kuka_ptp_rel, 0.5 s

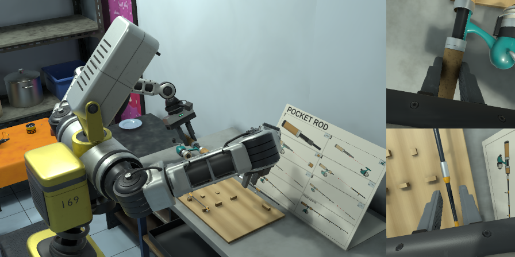R joints 108 26 -123 82 -51 57 -50, 506 -81 76, -4 34 -94, 100 -2 -4, 26. L joints 103 59 -115 90 115 -56 108, 511 271 73, 19 -39 -90, -98 1 -21, 25. Torso joints 342. Base. Camera -353 -1099 936, 48 75 -45, 83 -55 -3

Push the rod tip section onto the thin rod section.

R: PTP_REL {A1 6.09, A2 -2.16, A3 -0.48, A4 8.95, A5 0.45, A6 -2.96, A7 9.15}
L: PTP_REL {A1 -0.12, A2 -0.07, A3 -0.03, A4 -0.10, A5 0.02, A6 0.10, A7 -0.07}
L: GRIP(0.3)
